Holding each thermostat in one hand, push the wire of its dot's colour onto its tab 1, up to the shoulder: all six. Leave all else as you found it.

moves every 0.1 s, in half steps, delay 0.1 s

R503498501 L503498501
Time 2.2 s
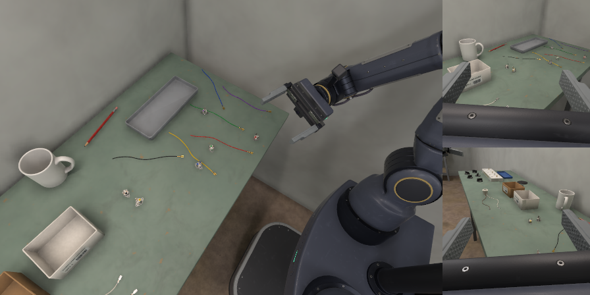C559 R546612340417507445445483582110e631544345 L480613214479507598598506520110e546557181

R503494501 L503494501
R502480499e500482500 L502480499e500482500
R502464499e498464501 L502462499e500464500
R502450499e502454499 L502450499e501452502
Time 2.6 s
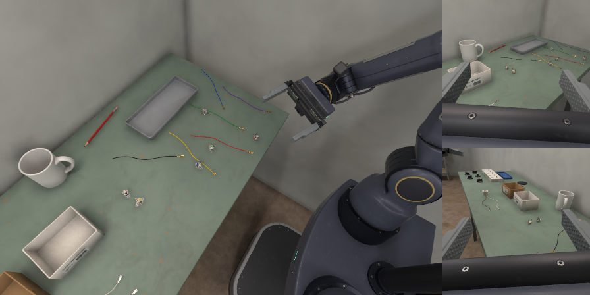C559 R546609340417507445445483582110e631542345 L480610214479507598598506520110e546556181

R503450501e506456495 L503448501e502454504
R503450501e505456496 L503450501e503454503
R504456500e502458499 L504456500e500458500
R502458499e500458500 L502458499e499458498
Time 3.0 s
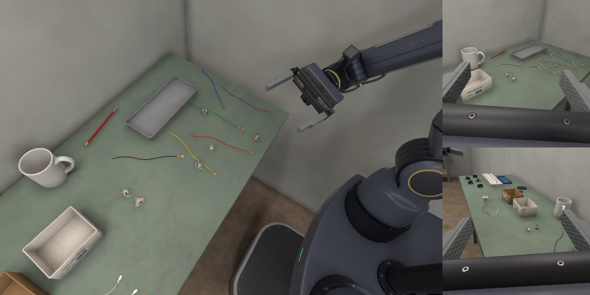C559 R546598340417507445445483582110e632533344 L480599214479507598598506520110e547546182

R502464499e494460505 L503464501e498462496
R502478499e488470508 L503478501e497472493
R503494501
R503500501
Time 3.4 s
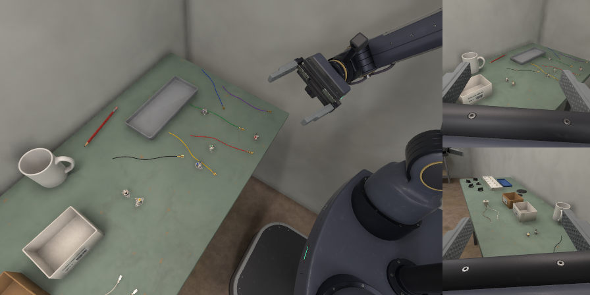C559 R546593340417507445445483582110e631525345 L480593214479507598598506520110e546538181

hold
hold
R501498502500502500460 L503498503499500498460
R493506514501510493460 L503506521498494490460
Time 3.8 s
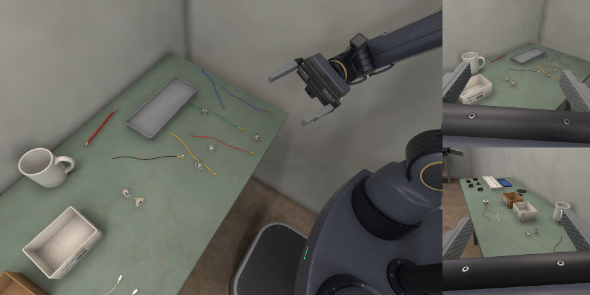C559 R546593340417507445445483582110e631524345 L480594214479507598598506520110e546538181

R485516529500520487460 L503512540497488479460
R474534545498534481500 L504518553497482464500
R466552560496544478460 L503524560497480451500
R463568568496546473460 L503534569497482444460
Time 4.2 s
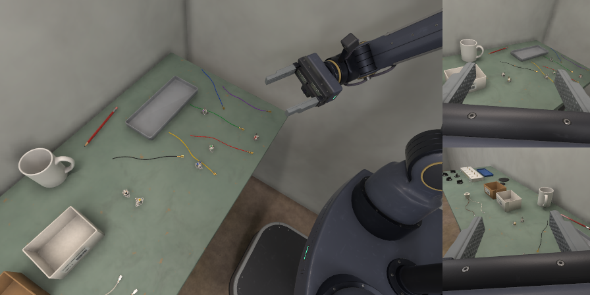C559 R541598347409516461459489591073e631524345 L480597223472514595595487530090e548534185

R460576571498546468460 L504542580497484444460
R461578568499546465473 L507548592497484442461
R467574563499544463500 L508550595497484442500
R475568556498542461500 L509552597498484444500
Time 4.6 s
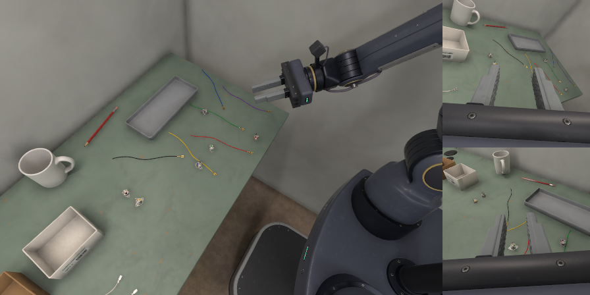C559 R532614362408537491489497599025e624525347 L481607241470528591577451541033e549530191

R478564552497542460500 L511556601497482442500
R481558546494540459500 L512558602497480444500
R485556544493540457500 L514558603495478445500
R486552542492540458500 L517558604491474447500
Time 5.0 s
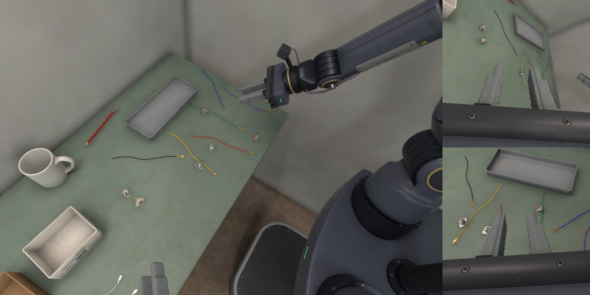C559 R527627373423562514518500598025e615526347 L483619263472542586544426550030e544532192

R487550539487538458500 L517558604489470448500e441528510
R488546536484536461500 L517552595488470455500
R491544537484538461500 L516544587487470462500
R492540530482536464500 L515538572486474469500e451514551
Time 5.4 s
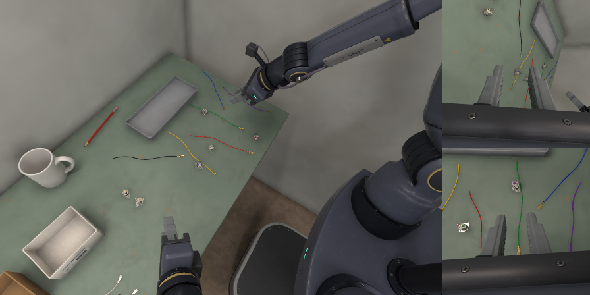C559 R524638381451584525544500590025e604530348 L486631284473558577504421561030e532537195

R493536527481532467500 L516534559487478471500e469490582
R496534526480530470500e456550544 L516528554487478475500e485476602
R496534524478530471500e461558553 L516526554486478478500e495476608
R496532526475532474500e463566554 L516528554484476479500
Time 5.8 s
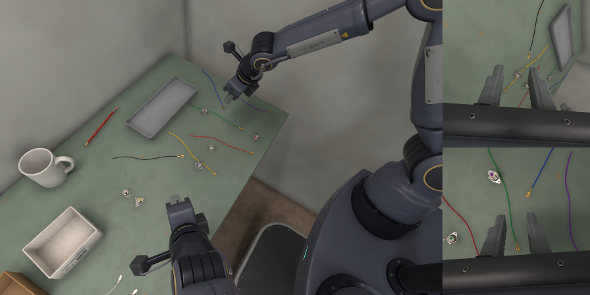C559 R522646387479596519564499576025e594539356 L489639297474571565477430567030e524537210

R495530522473532475500e465572553 L516528559480474476500
R495530522473534475500e465582553 L517530567479470474500
R495530522469534477500e470592554 L520536572474466472500
R497530521467536480500e471602553 L524538577471464469500e490530608
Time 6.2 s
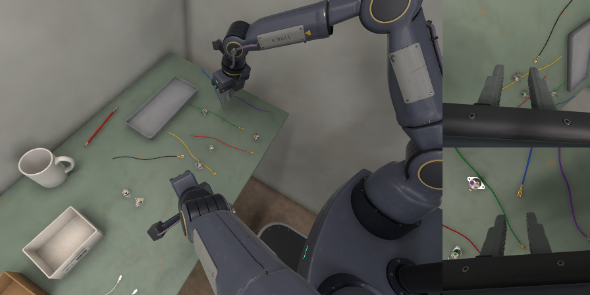C559 R520653392500600502581499559025e587554367 L492646310477584549451446569030e525534234

R498528521465538481500e475610547 L524538577466462469500e475548595
R497526517465536485500e475612538 L523538573464462470500e469562591
R497524512475526489500e482588524 L523534569465462472500e469574587
R502522508487514495500e488560512 L523532560466464474500e471584586
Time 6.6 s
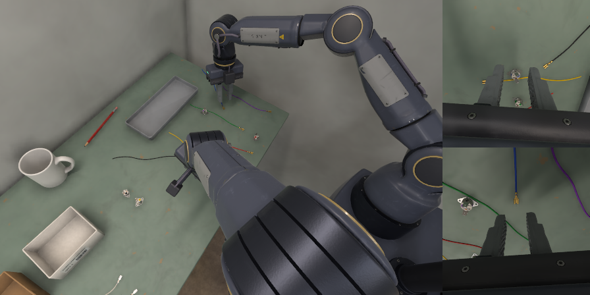C559 R519659396509596475593500536025e582576377 L497654327488597521424478561030e522543256

L518532544471472480500e478580572
R502502499498502501500 L513530534478478486500e481572555
R498496496500500500500 L505516515490488492500
L502506504497496497500
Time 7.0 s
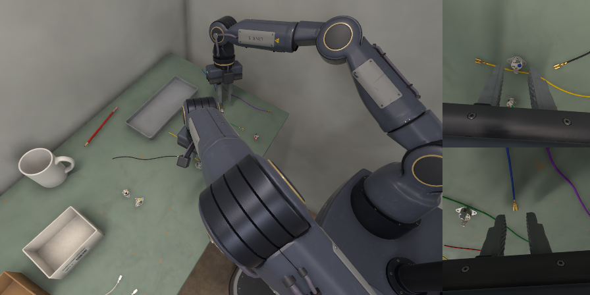C559 R520662397509595470595500532025e581583379 L500661336499600500411499547030e517559271

hold
hold
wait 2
L500498496
R503496497
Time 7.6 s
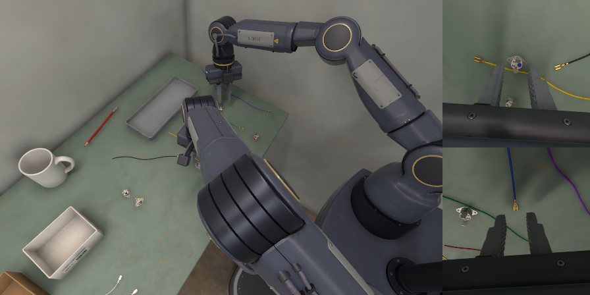C559 R519662397510595471595500532025e580583379 L500661337500600500411500546030e517561272

hold
R501496497 L501498497
hold
hold
R501512497500500500491 L501510497500500500497
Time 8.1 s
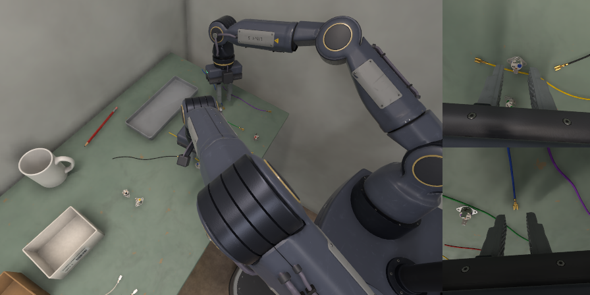C559 R519661397510595471595500532025e580583379 L500661336500600500411500546030e517561272

R499526498e499534507 L501524497
R500532500500502500500e503542512 L499530498
R502530499e502536510 L499528498
R501520497e500526504 L501520497
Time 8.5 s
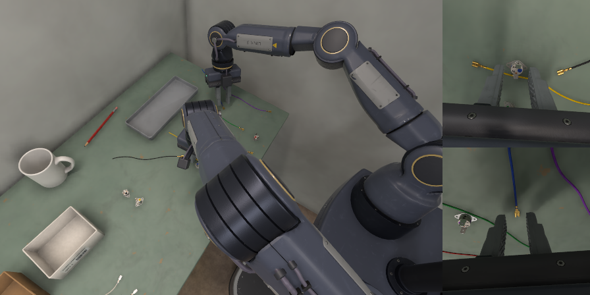C559 R519666397510595470595500532018e581588380 L500665336500600499411500546027e516563273

R501512497e496516500 L501512497
hold
hold
hold
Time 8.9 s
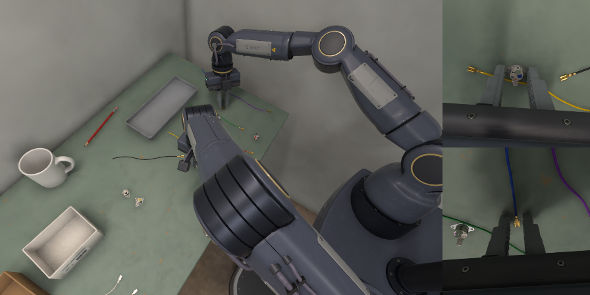C559 R519669397510595470595500531016e581591381 L500668336500600500411500546027e516565274

hold
hold
R503498497
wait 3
R501500497
R501502497
hold
R501504497
hold
hold
R503502497 L501504497
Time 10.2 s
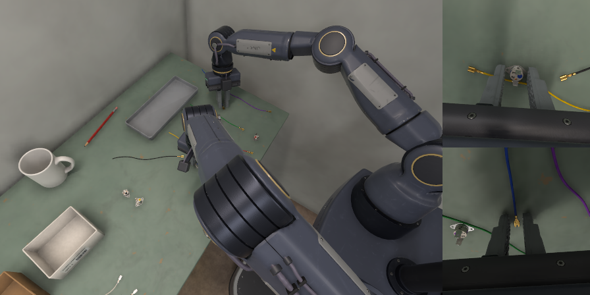C559 R519669397510595471595500531016e581591381 L500668336500600500411500546027e516565274

R503500497500500500485 L501506497500500500473
hold
hold
hold
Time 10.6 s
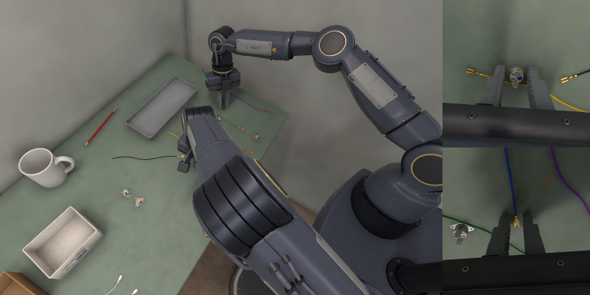C559 R519669397510595470595500531016e581590381 L500669336500600499411500546023e515565274

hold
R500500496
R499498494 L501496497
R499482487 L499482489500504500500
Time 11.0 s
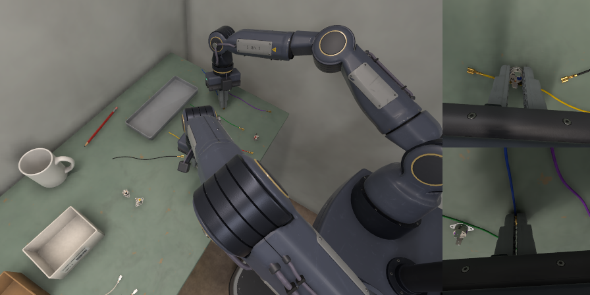C559 R519669397510595470595500531002e581590381 L500669336500600499411500546015e515565274

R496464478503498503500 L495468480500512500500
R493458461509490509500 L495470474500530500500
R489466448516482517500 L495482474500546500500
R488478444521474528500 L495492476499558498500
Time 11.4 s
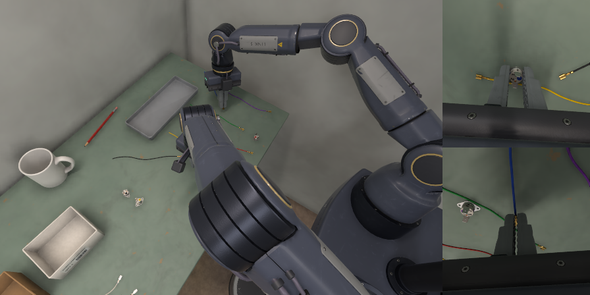C559 R518663392507597475593502536003e584584381 L499664332500600499419500559016e515562270

R488482446523470536500 L495496476497564499500
R489486448519468542500 L496496478497564499500
R488488444516466545500 L495494476496566500500
R486488436513468547500 L494496472496562500500
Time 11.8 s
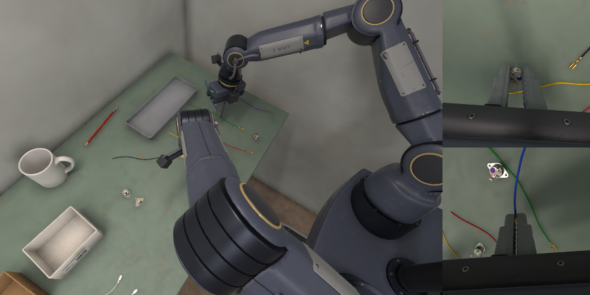C559 R515660381484598490580519557002e593569382 L498664328500600498454502589015e511562265

R485486423510470546500 L492498468496558500500
R482488413506470546500 L491498462494558501500
R482488407504468547500 L490498458494562501500
R480488404501468546500 L489498457495562503500
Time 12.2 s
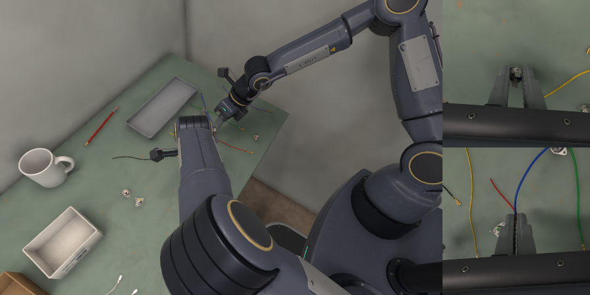C559 R511658365455589489556537574002e602562382 L496663321498600494497506600015e509562260

R480488399502466543500 L489500457495562503500
R483490400504466538500 L489500457496562502500
R486492403506466532500e421442415 L488500455496560502500
R485490401510464531500e419454410 L486500451499562503500
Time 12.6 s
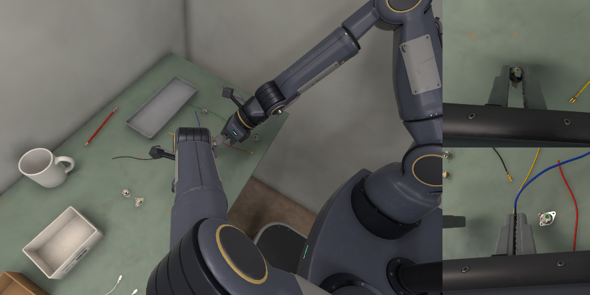C559 R508656344435573478523547585002e597556376 L493663312493599493541509591015e506561253

R483490406516462530500e429478422 L488500450501562502500
R486492407520460530500e440492437 L486500451500562500500
R487494409523460531500 L486500449500562500500
R489498415521460532500 L486500449501562497500
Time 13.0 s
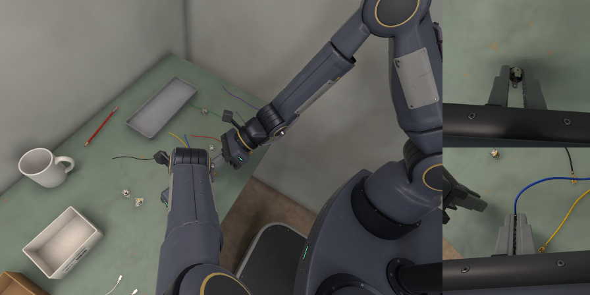C559 R504655325429561466488537592002e582549359 L490664302490599497577510563015e504559243

R490498421521460532500 L486500449500562496500
R492498425518460536500 L486500451500562496500
R491500427515462537500 L486500451501560493500
R490502430509460538500 L486502451499560494500
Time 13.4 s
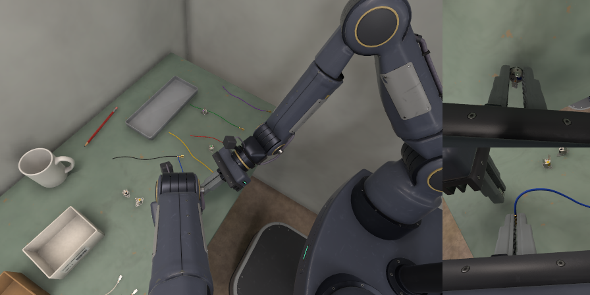C559 R502655308427549453455516588002e572552351 L487664291492600501597507523015e503559230

R487504433503460536500 L486502451499560494500
R483506439496466530500 L485504454497562495500
R481508445491472524500 L486506456497562493500
R481510458493484514500 L490508463497558495500
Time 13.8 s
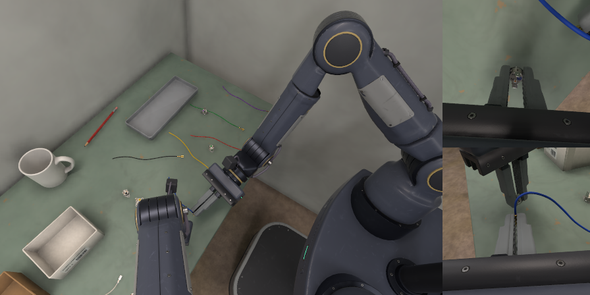C559 R498656294431533435432501573002e564563350 L483665281498600503598503479015e502561218

R481510469 L492510468498556496500
R489504481 L494510478497544499500
L496510486498532501500
L499512494500520500500
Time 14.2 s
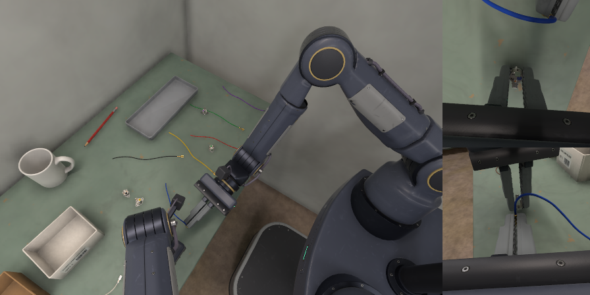C559 R494658288433528431428500570002e560570348 L481667275501600501584500445015e501565212

L502514495500510500511
R503498501 L501510497
hold
hold
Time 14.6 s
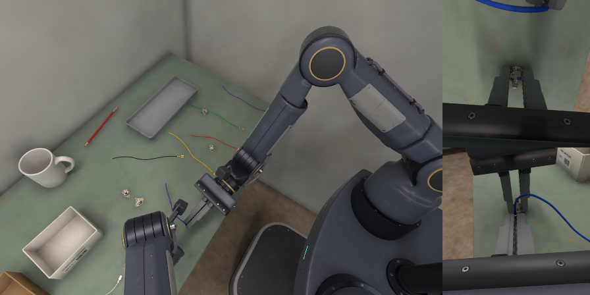C559 R494658288433528431428500570002e560570348 L481669275501600501580500440015e500567212

L503500501
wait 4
L503498501
R503498503 L503498503
hold
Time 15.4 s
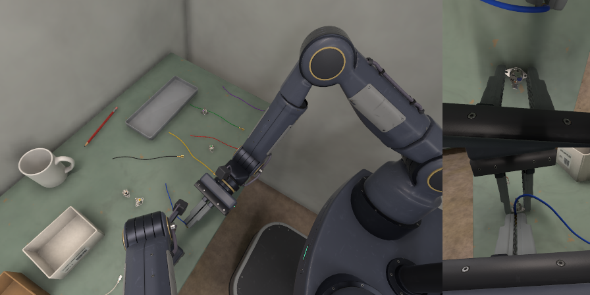C559 R494658288433528431428500570002e560570348 L481670275501600501580500440026e500567212

hold
hold
L503496501514500492500
R502500499 L503496501528500479500
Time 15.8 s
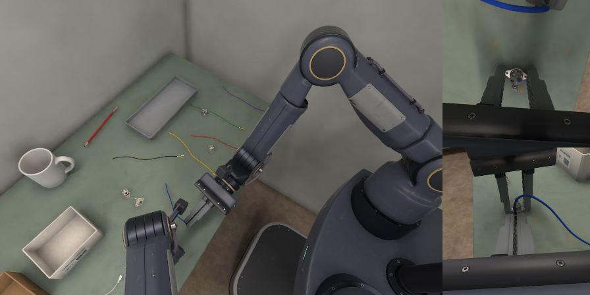C559 R495658289433528431428500570002e560570348 L481670275501600501580500440026e500567212

R494500492 L503496497539500469500
R485502483 L504494498548500465500
R476504471 L502492499553500462500
R468506464500502500500 L500494500553500462500
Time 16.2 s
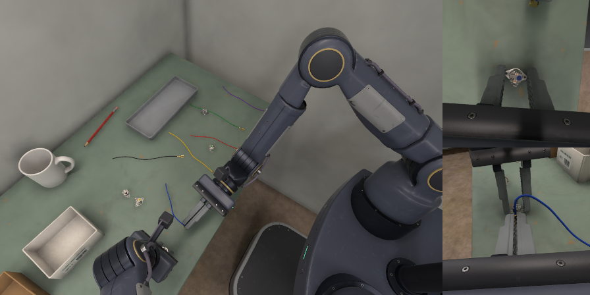C559 R493658287433528431428500569002e559570347 L481669275521594527580499440026e500577197

R461506458 L499494498548500465500
R464506459e478516462 L502494499541500470500
R472504469e483512468 L504496500531500477500
R482504480 L503498501519500485474e505560491
